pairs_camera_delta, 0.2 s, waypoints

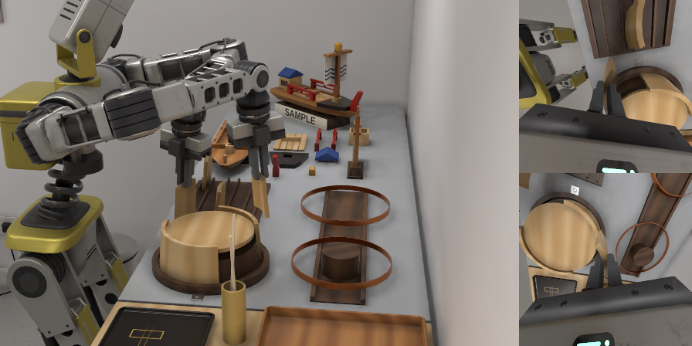R 1 -1 1616, 9 91 40, 93 -22 29, 9. L -172 18 1766, -7 90 43, 85 28 -44, 9. Base. Camera 811, -1 -93 -37

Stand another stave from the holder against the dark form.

R: position x=+3 y=+15 z=-26 rotation rx=-0.4 ry=+20.5 rz=+8.0 grip=-9 | L: position x=-13 y=+18 z=-36 rotation rx=-0.6 ry=+3.2 rz=+1.6 grip=-9 | base forward=+0 left=+0 turn_left=+0.0
